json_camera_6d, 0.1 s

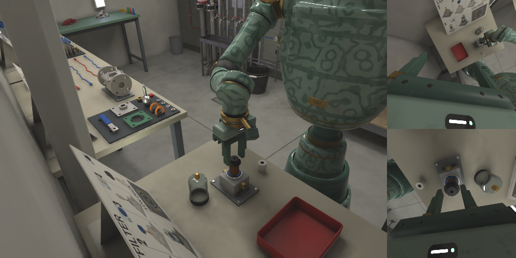R 115 78 746, 8 82 57, -82 37 -43, 42. L 258 -173 271, -29 84 46, 3 -48 88, 110. Base. Camera 612, -8 -82 -56
{"right": {"position": [0.115, 0.078, 0.746], "rotation": [0.560, 0.433, -0.706, -0.824, 0.374, -0.425], "gripper": 0.042}, "left": {"position": [0.258, -0.173, 0.271], "rotation": [-0.956, -0.273, -0.110, 0.035, -0.476, 0.879], "gripper": 0.110}, "base": [0.000, 0.000, 0.000]}

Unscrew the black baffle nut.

{"right": {"position": [0.114, 0.079, 0.746], "rotation": [0.082, 0.561, -0.824, -0.993, 0.115, -0.020], "gripper": 0.042}, "left": {"position": [0.258, -0.173, 0.270], "rotation": [-0.956, -0.273, -0.110, 0.035, -0.476, 0.879], "gripper": 0.110}, "base": [0.000, 0.000, 0.000]}
